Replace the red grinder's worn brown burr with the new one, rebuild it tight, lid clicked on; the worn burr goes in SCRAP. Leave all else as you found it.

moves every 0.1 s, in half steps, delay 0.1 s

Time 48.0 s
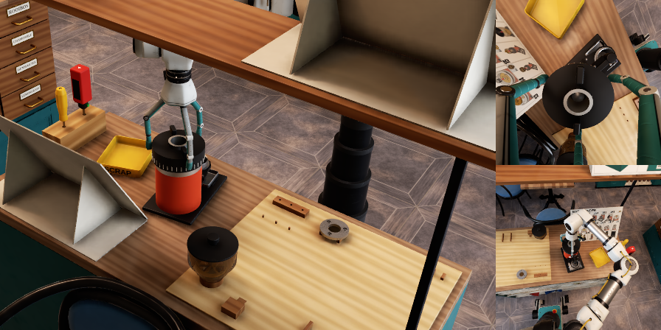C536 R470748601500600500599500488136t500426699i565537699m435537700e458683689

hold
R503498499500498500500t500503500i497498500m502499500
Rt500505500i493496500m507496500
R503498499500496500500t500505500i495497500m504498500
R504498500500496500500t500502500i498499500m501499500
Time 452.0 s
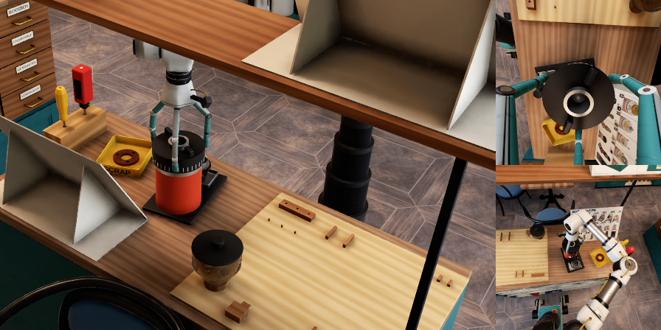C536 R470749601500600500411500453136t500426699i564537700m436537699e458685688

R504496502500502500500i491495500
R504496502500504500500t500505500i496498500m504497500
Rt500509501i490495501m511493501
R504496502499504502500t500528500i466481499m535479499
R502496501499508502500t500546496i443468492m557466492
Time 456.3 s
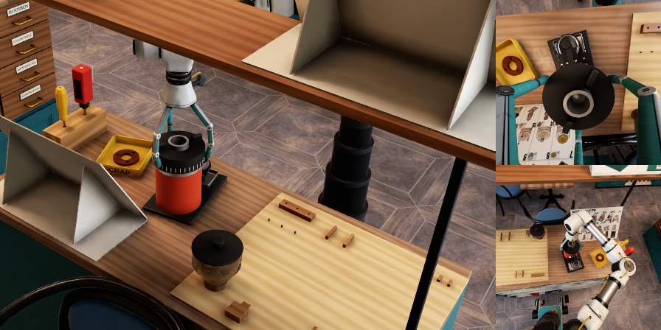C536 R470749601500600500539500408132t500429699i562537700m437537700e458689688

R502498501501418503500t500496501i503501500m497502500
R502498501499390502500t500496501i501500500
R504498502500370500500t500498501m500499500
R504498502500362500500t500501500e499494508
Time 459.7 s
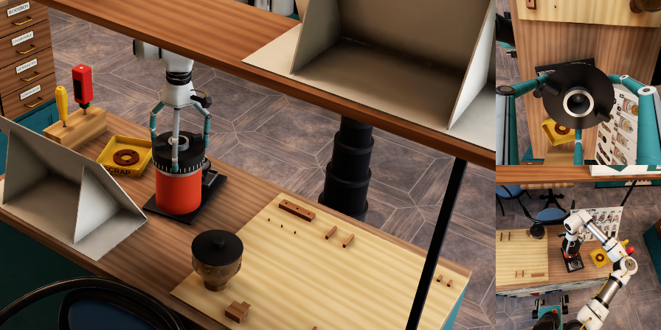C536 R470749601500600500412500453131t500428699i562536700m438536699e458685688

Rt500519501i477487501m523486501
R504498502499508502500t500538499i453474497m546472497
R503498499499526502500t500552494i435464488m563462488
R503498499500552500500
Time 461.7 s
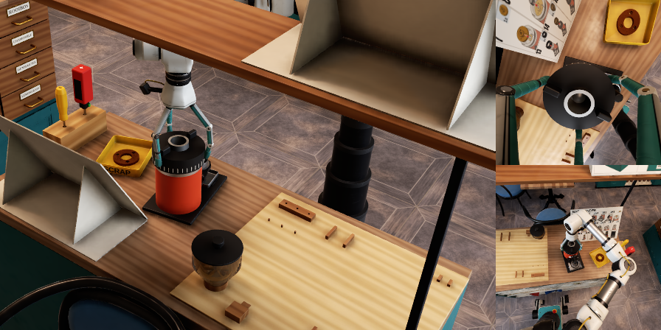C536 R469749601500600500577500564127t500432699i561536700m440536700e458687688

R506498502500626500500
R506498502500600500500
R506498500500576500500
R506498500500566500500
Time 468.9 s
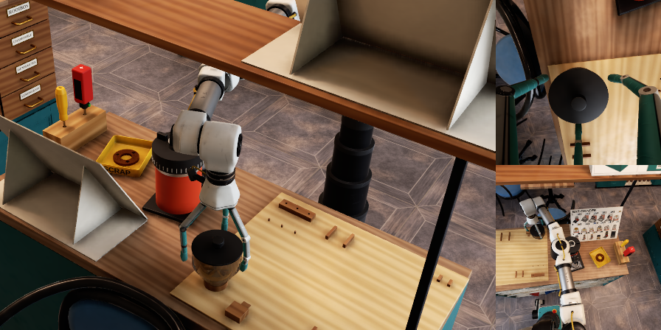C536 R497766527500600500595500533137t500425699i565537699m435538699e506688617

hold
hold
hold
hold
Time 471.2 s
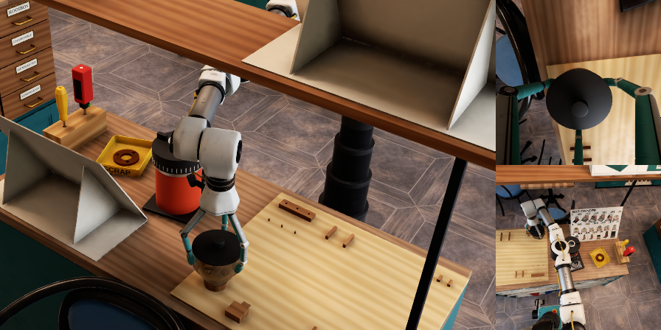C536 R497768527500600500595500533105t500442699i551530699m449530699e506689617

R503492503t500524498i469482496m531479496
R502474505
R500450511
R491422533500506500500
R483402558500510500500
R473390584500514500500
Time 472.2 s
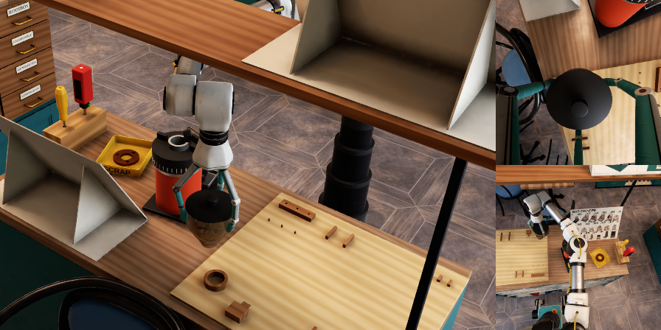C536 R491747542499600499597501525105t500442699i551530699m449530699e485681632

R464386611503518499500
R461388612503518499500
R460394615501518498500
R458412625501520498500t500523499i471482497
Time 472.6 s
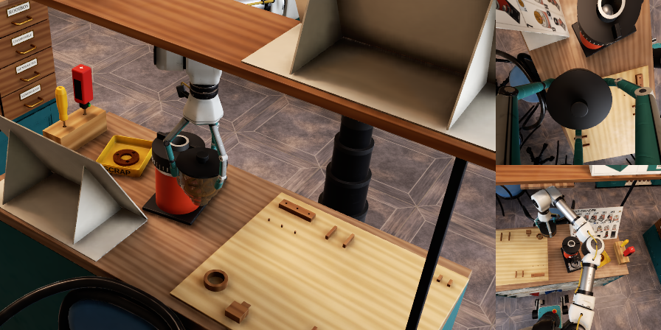C536 R485730559499600499599501515105t500442699i551530699m449530699e474674646

R454432635501522498500e443448626
R451456642502524501500e446454638
R451474642503524499500
R456490631503522499500t500524498i470482496m531480496
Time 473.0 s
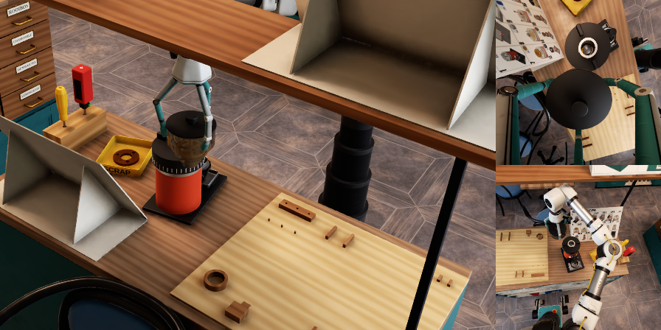C536 R476717581499600499600501502105t500442699i551530700m449530699e463666670

R461496612503518499500
R473500582503514499500
R485504552
R495504528
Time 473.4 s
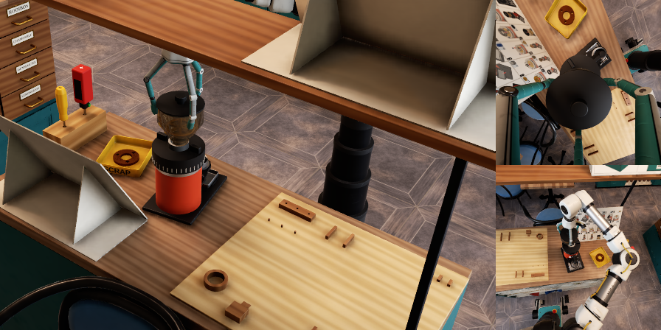C536 R470717597500600500600500493105t500442699i551530699m449530699e459667683

R500502511500502500500
Rm530481496
hold
hold
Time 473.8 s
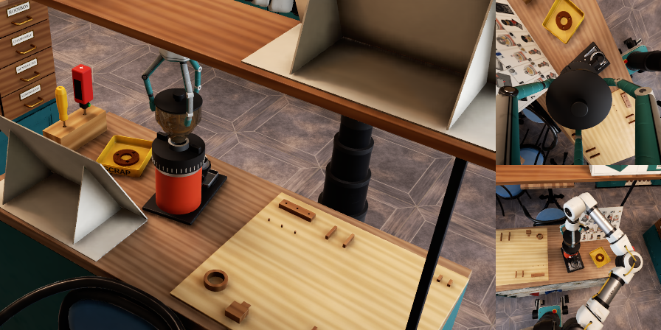C536 R469718601500600500600500491105t500442699i551530699m449530699e459668686

hold
Rt500523499i471483497
R506498500
R508502501
R506504500t500524498i470482496m531480496
R506508502
R504510502
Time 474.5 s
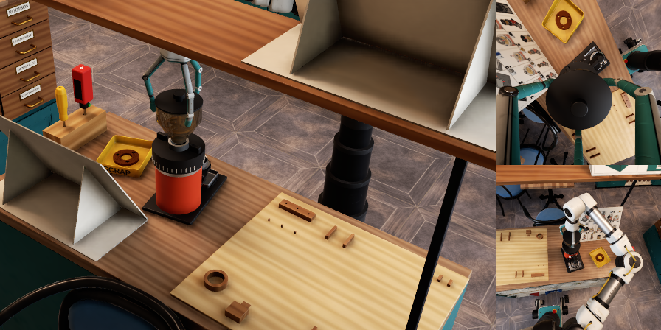C536 R470719601500600500600500491105t500442699i551530699m449530699e459669686

R504512502
R504512502
R504510502m530480496
R504510502
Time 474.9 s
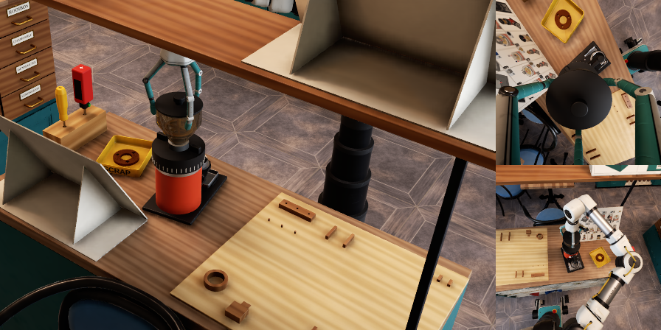C536 R469722601500600500600500491105t500442699i551530699m449530699e458670687

R504510502
R504510502
R504506500t500523499i471482497m529481497
hold
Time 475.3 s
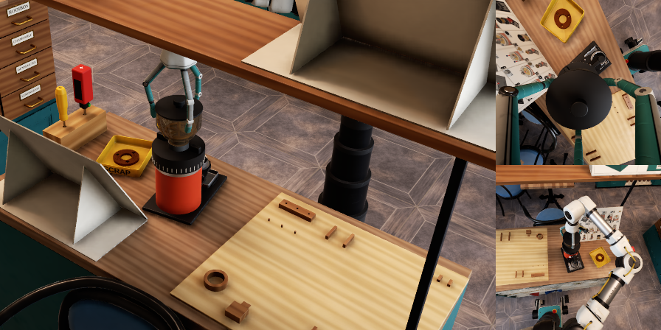C536 R469723601500600500600500491105t500442699i551530699m449530699e458670687

hold
R503504499t500512500i485491500m515490500
Rt500501500i499500500m499500500
Rt500499500i501501500
Rt500499500i501501500m499501500
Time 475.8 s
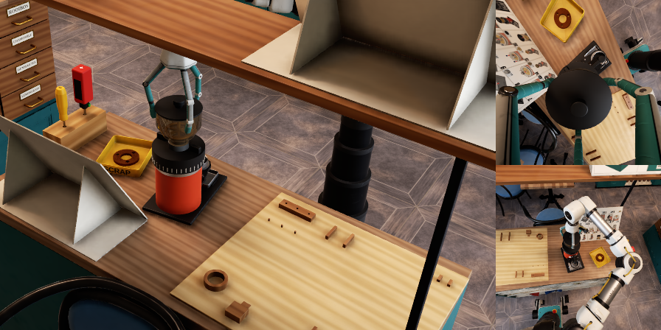C536 R469724601500600500600500491108t500440699i553531699m447531699e458671687

Rt500498500i501501500m499501500
R504500502t500498500i501501500m498501500
Rt500492500i507504500m493504500
Rt500487500i511506500m489506500
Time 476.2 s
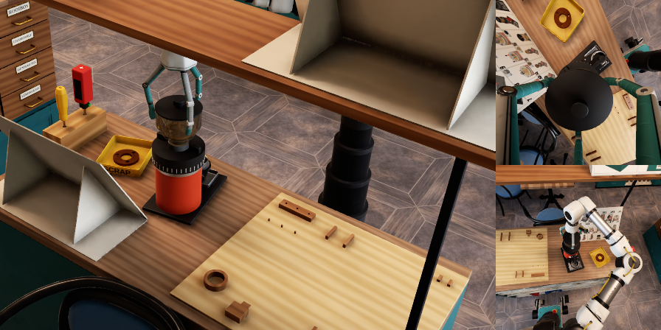C536 R469724601500600500600500491113t500438699i554532699m446532699e458671687

Rt500485500i514507500m486508500
Rt500485501i514507500m486508500
R514496514t500485501i514508500m486508500
R526492532t500486500i514508500m488507500
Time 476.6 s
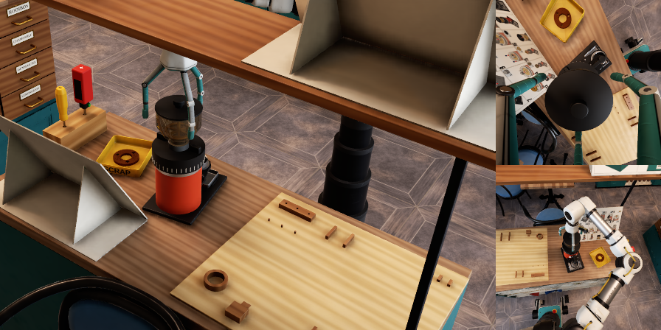C536 R470724601500600500600500491160t500414700i575543700m425543700e458671687

R539488553t500490500m491505500
R548486567t500494500m496502500
R556484575
R558482580
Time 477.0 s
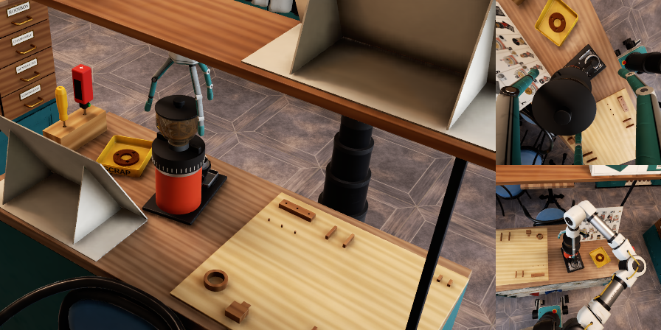C536 R476723610500600499600500491175t500403700i584548700m417548700e458671694

R561480583e500494565
R564476586
R565472589
R567470590
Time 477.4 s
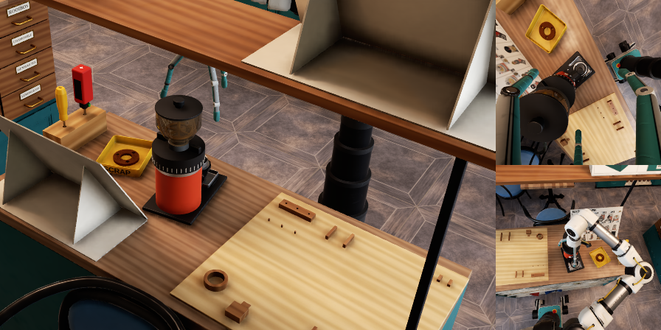C536 R485720623499600499600501491175t500403700i584548700m417548700e458670704

R559472582
R550476568
R535482547
hold
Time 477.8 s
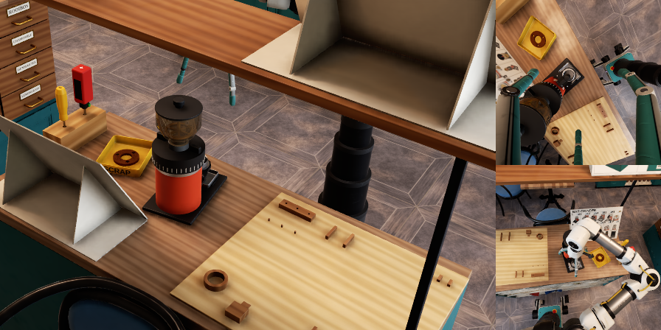C536 R493716634499600499600500491175t500403700i584548700m417548700e458669711

hold
R506498502
hold
hold
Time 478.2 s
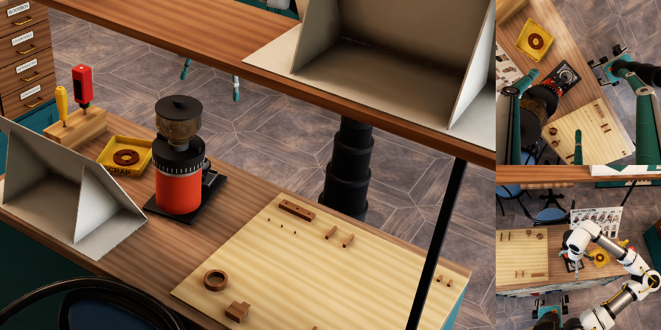C536 R494715636500600500600500491175t500403700i584548700m417548700e458669712

hold
hold
hold
hold
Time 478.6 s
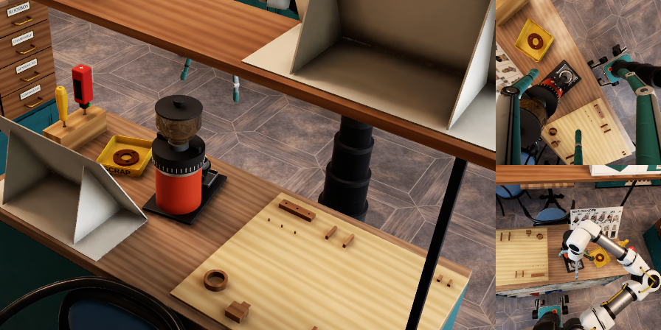C536 R494716636500600500600500491175t500403700i584548700m417548700e458669712

hold
hold
hold
hold
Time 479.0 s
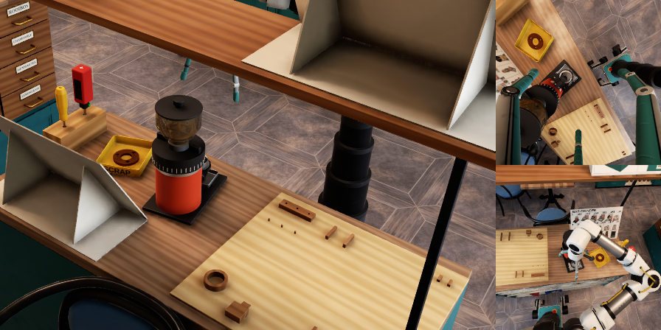C536 R494716636500600500600500491175t500403700i584548700m417548700e458669712

done
